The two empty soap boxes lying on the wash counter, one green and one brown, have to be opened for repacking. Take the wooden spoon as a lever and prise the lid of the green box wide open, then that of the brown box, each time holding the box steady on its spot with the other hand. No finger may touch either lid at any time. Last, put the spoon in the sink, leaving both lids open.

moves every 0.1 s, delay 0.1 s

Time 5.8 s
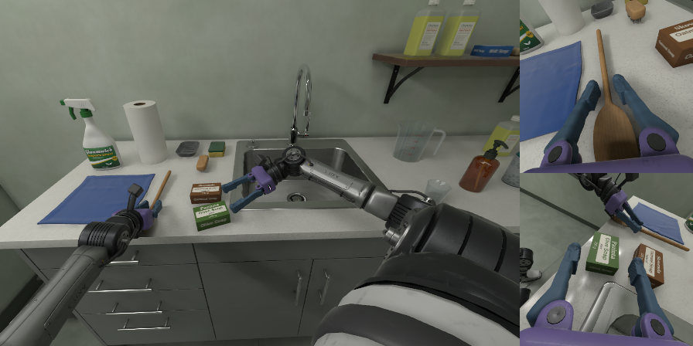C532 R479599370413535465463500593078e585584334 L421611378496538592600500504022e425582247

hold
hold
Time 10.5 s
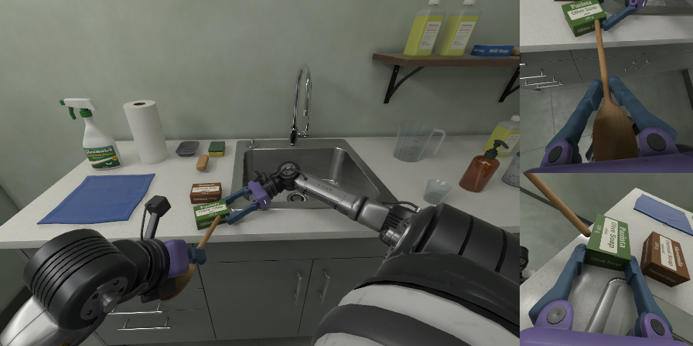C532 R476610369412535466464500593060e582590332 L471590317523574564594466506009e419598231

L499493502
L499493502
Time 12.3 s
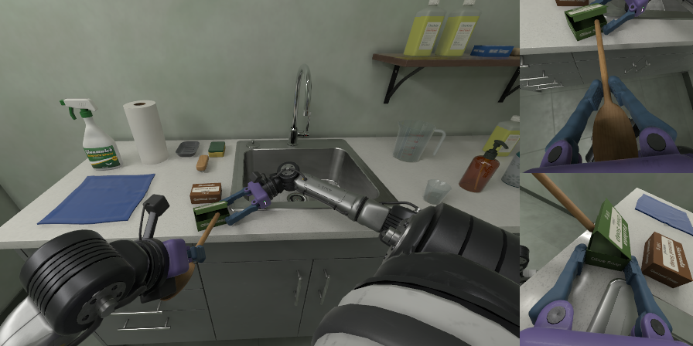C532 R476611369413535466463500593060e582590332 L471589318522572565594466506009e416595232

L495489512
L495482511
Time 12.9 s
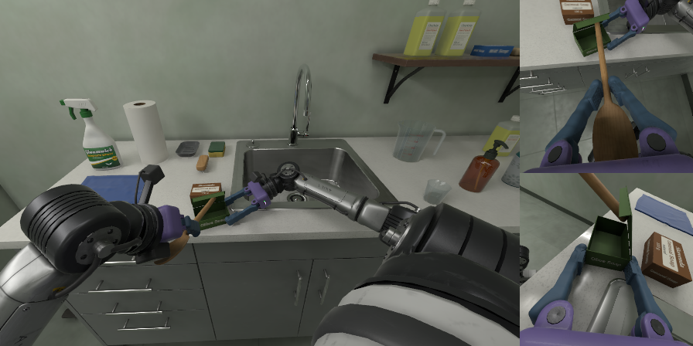C532 R476611369413535466463500593060e582590332 L468581326522573565594466506009e416587239

L491494520e497486508
L492499520e493483507
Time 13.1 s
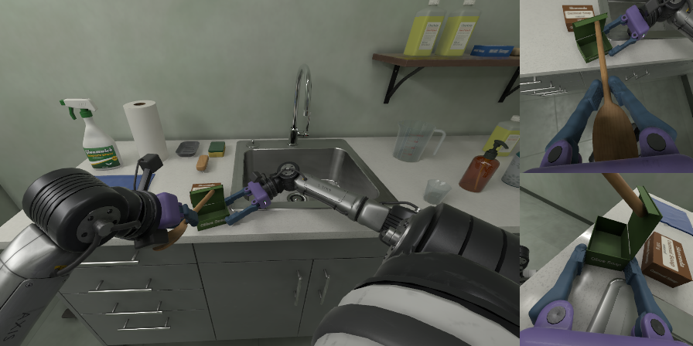C532 R476611369413535466463500593060e582590332 L466578331522573565594466506009e417585241

L493502516
L495503511
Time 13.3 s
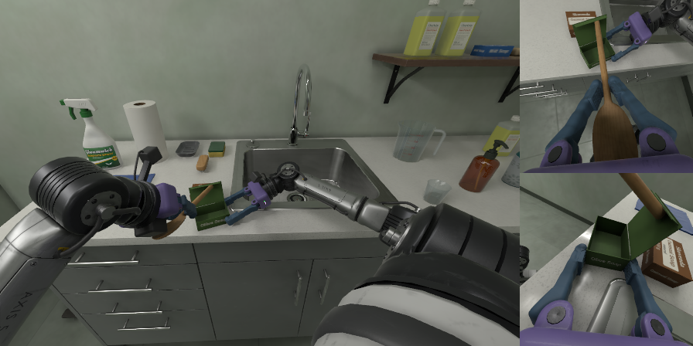C532 R476611369413535466463500593060e582590332 L464578335522573564594466506009e415581243

L497501506
L499500502
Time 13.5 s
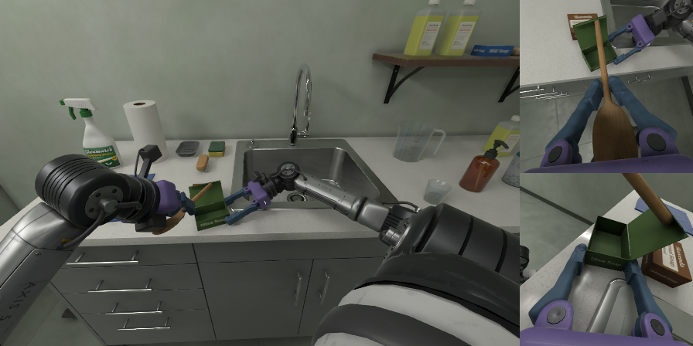C532 R476611369413535466463500593060e582590332 L463579338523573564594465506009e415580243

hold
hold
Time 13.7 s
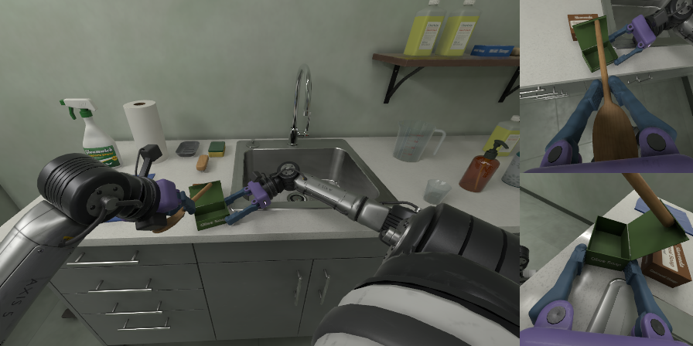C532 R476611369413535466464500593060e582590332 L463579338523573564594466506009e415580243

R500500500500500500518 L500494490
R502499501 L498488482502500500500
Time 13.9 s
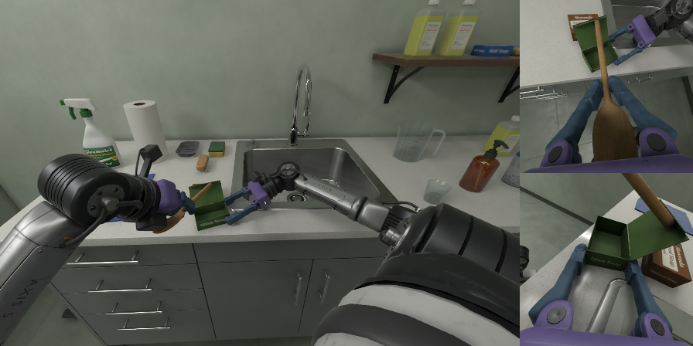C532 R476611369413535466463500593060e582590332 L463579337523573564594466506009e415580243

R510490511500502500500 L484479486503503498500
R516480523500506500500 L469474494503506496500
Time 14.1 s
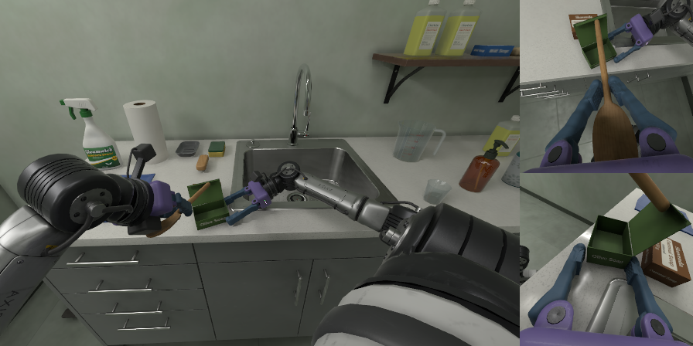C532 R477610369413535466464500593075e582590332 L462575333523572566594465505009e413580242

R509474531500509499500 L461485500503510494500
R498474535500512500500 L459500501505513492500
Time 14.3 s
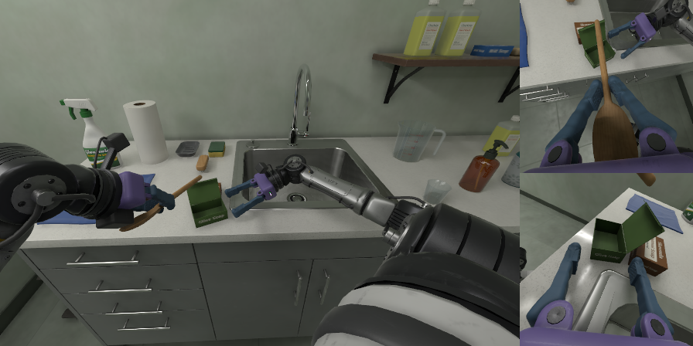C532 R481605375411535471469500595078e584587333 L454570333530569566592462498009e409579239

R492486541500515500500 L457510501506514491500
R492499541500516500500 L458514501506514492500e493511485
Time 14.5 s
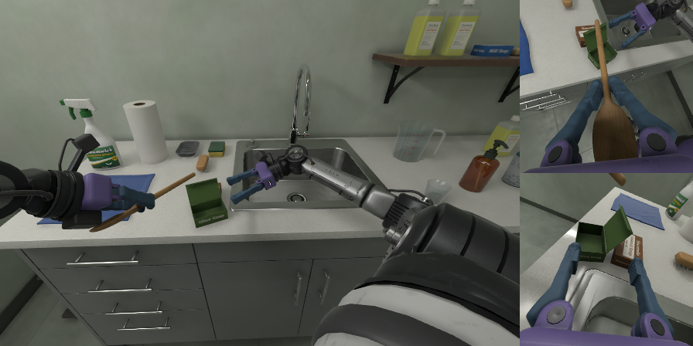C532 R479599384408535480479500598078e584585335 L444571333541564564589456487009e405580235

R496503526500510500500 L460516502505514492500e497508491
L462518502505514492500
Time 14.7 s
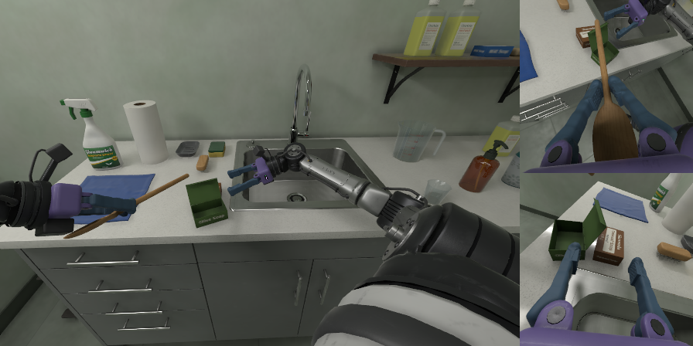C532 R478600392407535490489500599078e582585337 L435574333552559562584451476009e403583231

L473528501505512493500
L485538501504509494500
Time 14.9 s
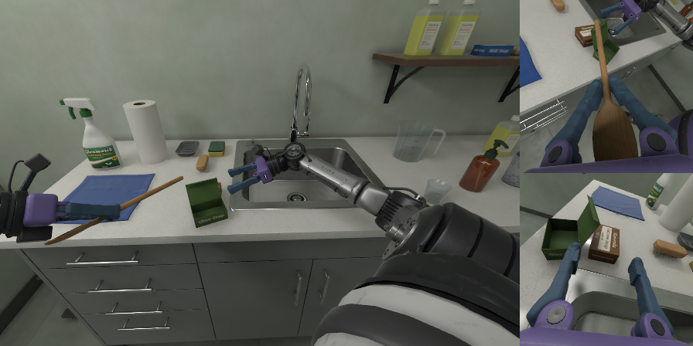C532 R478600393407535491491500600078e581585337 L427579334562553558577447465009e402583230

R500500500 L495536501503506496500
L500526501502504498500
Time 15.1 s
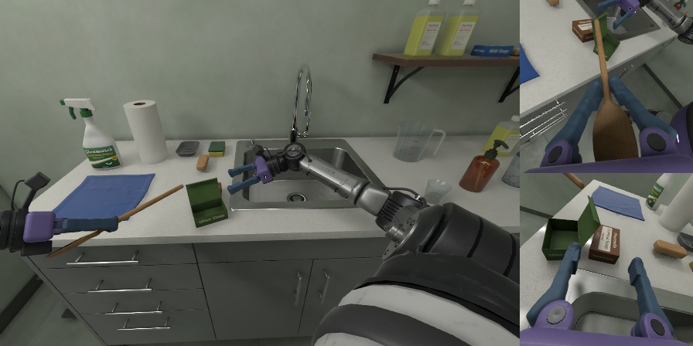C532 R478600393407535491491500600078e581585337 L424588334568548555572444459009e404586229

L500513500
hold
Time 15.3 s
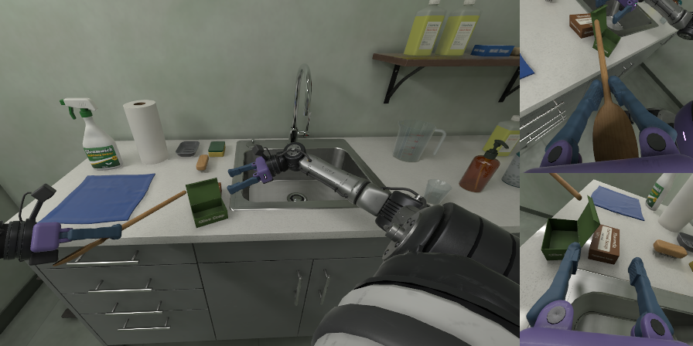C532 R478600393407535491491500600078e581585337 L425592334570546554570444456009e405587229

L500501500
L500500500500501500500
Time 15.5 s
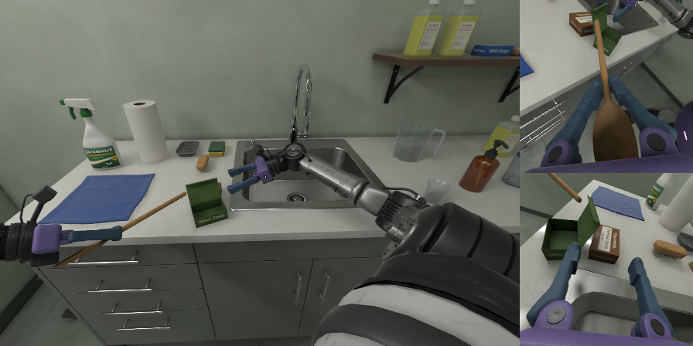C532 R478600393407535491491500600078e581585337 L425593334570547554571444456009e405588229

hold
hold
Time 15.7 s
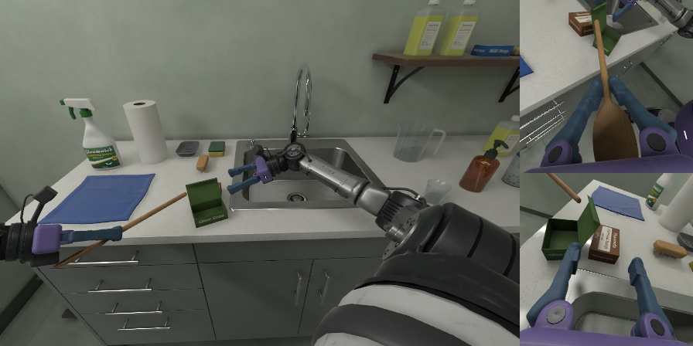C532 R478600393407535491491500600078e581585337 L424593334571547553570444456009e405588229

R503504487500493500490 L508500501
R506508475500486500500 L516500502
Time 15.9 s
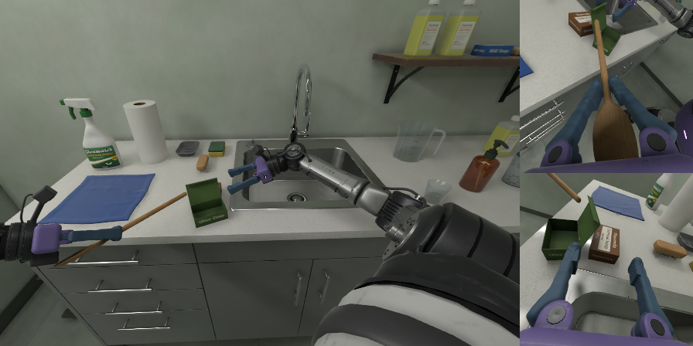C532 R478600392407535490489500599078e581585337 L425593334571547553570444456009e405587229

R508509471500485500500 L519500501
R507509471500485500500 L517500501
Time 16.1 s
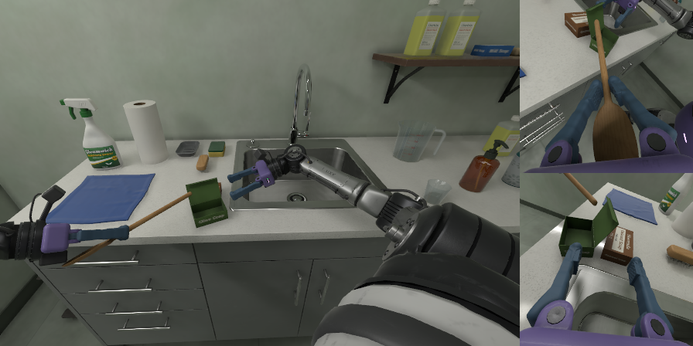C532 R480602386409535479478500597068e581585336 L429593334570547553570444456009e406588229

R502514474500486500500 L510500501
R498518479500489500500
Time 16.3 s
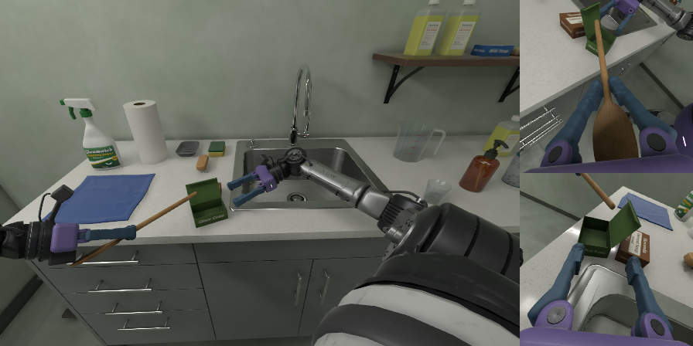C532 R481604380412535469467500594068e582586336 L432593335570547553570444456009e407590230

R495514486500494500500
R493507493
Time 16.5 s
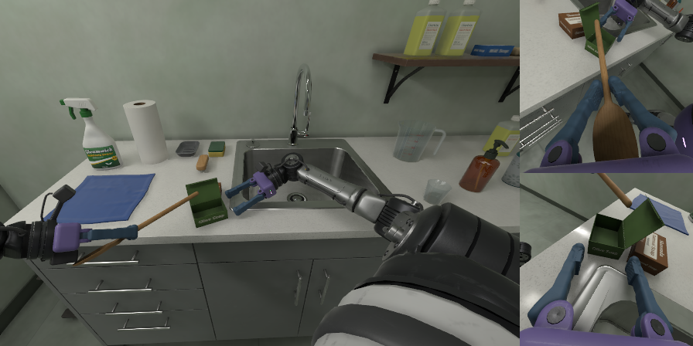C532 R480608375414535463460500592068e580588335 L433593335570547553570444456009e408590229

hold
R499500500 L500500500
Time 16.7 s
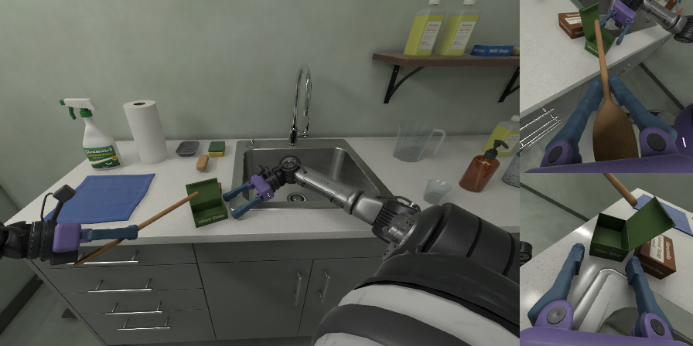C532 R479610374414535462460500591068e579589335 L433593335571547553570444456009e408590230

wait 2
R497501499
R494501498
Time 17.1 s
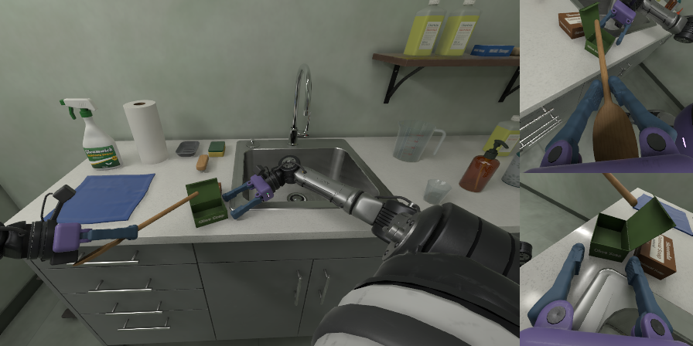C532 R479610374414535462460500592068e579589335 L433593335571547553570444456009e408590230

R492501497
R492502496
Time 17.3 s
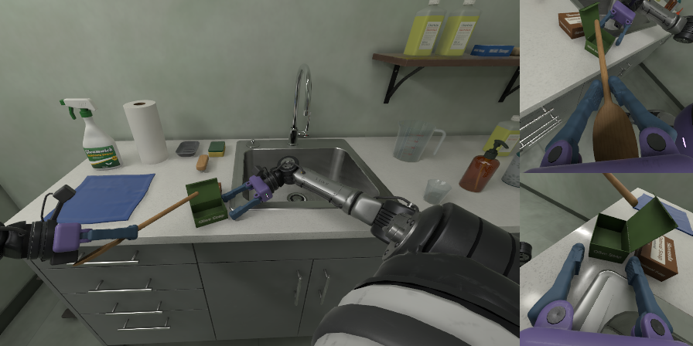C532 R477610374414535462460500592068e578589335 L433593335571547553570444456009e408590230

R493502496
R494501497
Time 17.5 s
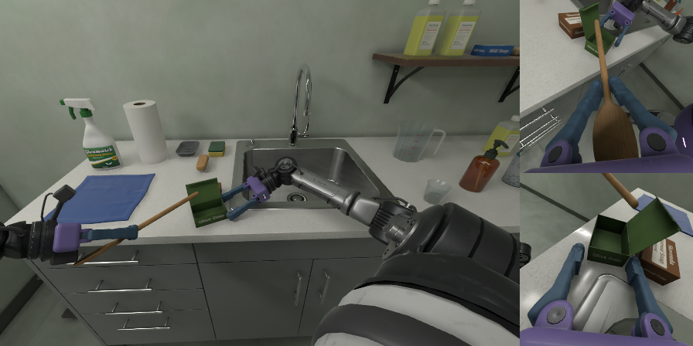C532 R475610373414535462460500592068e577590335 L433593335571547553570444456009e408590230

hold
hold
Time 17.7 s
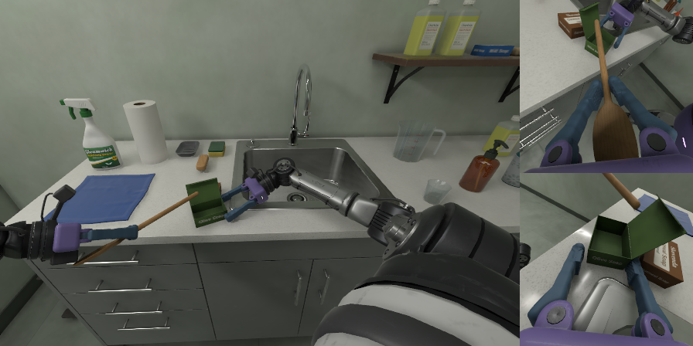C532 R474611372414535462460500592068e577590335 L433593335571547553570444456009e408590230

R500500500500500500490
hold
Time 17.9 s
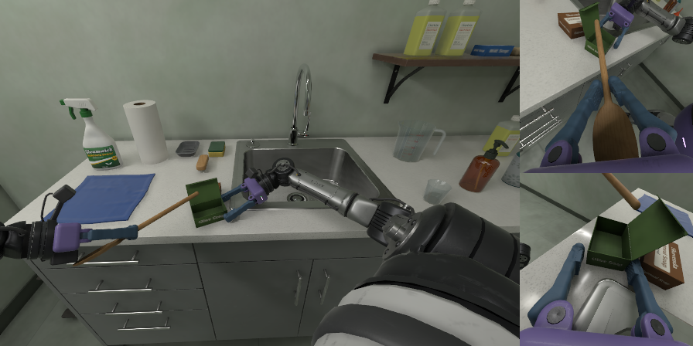C532 R474611372414535462460500592068e577590335 L433593335571547553570444456009e408590230

hold
hold
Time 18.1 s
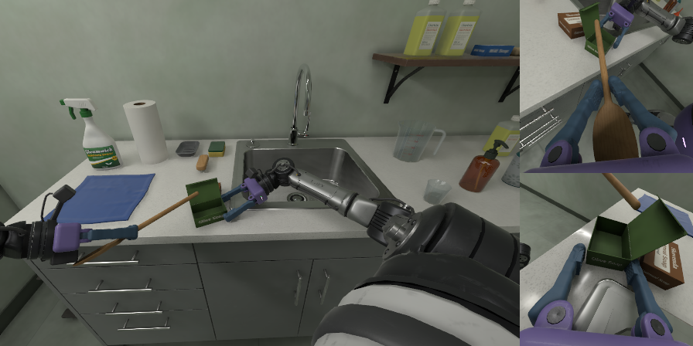C532 R474611372414535462460500592061e577590335 L433593335571547553570444456009e408590230

hold
hold
R503500497500501500500
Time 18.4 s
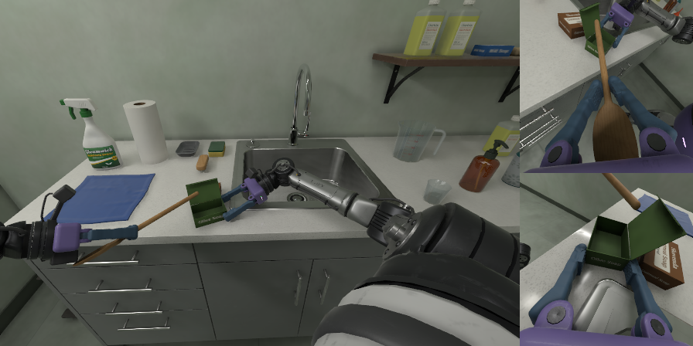C532 R474611372414535462460500592060e577590335 L433593335571547553570444456009e408590230

R505500493500502500500
R506500492500503500500 L499500502
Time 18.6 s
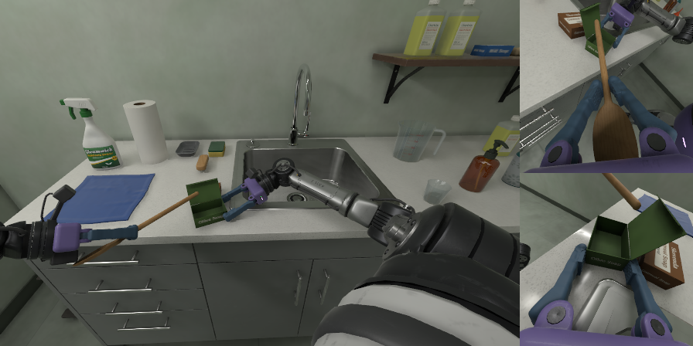C532 R474611372414535463460500592060e578590335 L433593335571547553570444456009e408590229

R505500493 L498500505
R503500496500501500500 L498500507
